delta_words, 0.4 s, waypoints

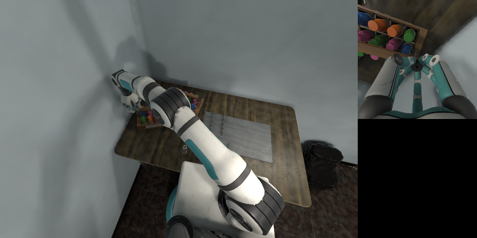R -282 759 541, 0 100 0, -89 0 46, 19, tips 0 -19 147, 17 -6 147, 11 13 146, -10 14 146, -18 -5 147. Base. Camera 923, 0 86 52, 100 0 0

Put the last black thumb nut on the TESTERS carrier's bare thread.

R right 1 away 1 cw 49 close 15t500514493i479503489m487488491r511485490l522502488 B500500500
